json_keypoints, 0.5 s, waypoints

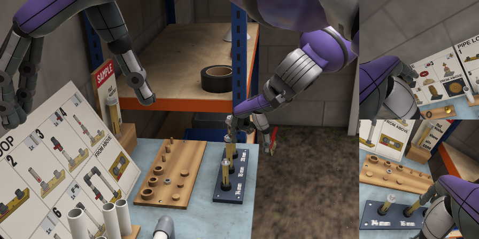R 337 -448 107, 0 0 -100, 71 -70 0, 49, tips 15 2 124, 14 89 126, 6 43 74, -10 40 66. L 602 4 449, 0 0 -100, -100 0 0, 96, tips 15 12 123, 21 -106 124, 4 -106 125, -13 -107 122. Base. Camera 527 356 597, -4 -89 -45, -99 8 -7
{"right": {"points": [336.6, -448.0, 226.7, 312.0, -423.8, 106.7, 361.4, -472.1, 106.7], "thumb": [14.9, 2.0, 124.4], "index": [14.3, 88.7, 125.6], "middle": [6.5, 43.4, 74.1], "ring": [-9.8, 39.8, 65.6]}, "left": {"points": [602.3, 3.9, 568.5, 544.0, 3.8, 448.7, 660.0, 3.9, 448.4], "thumb": [15.0, 12.0, 123.1], "index": [21.1, -105.6, 124.2], "middle": [4.0, -106.2, 125.3], "ring": [-12.6, -106.9, 121.5]}, "base": [0.0, 0.0, 0.000]}

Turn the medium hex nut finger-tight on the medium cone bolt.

{"right": {"points": [357.5, -465.4, 226.7, 332.4, -441.1, 106.7, 382.4, -490.2, 106.7], "thumb": [15.0, 1.9, 124.4], "index": [15.5, 92.6, 125.4], "middle": [6.5, 43.4, 74.2], "ring": [-9.8, 39.9, 65.3]}, "left": {"points": [603.0, 3.6, 568.0, 544.8, 3.4, 448.1, 660.8, 3.6, 448.0]}, "base": [0.1, 0.0, 0.000]}
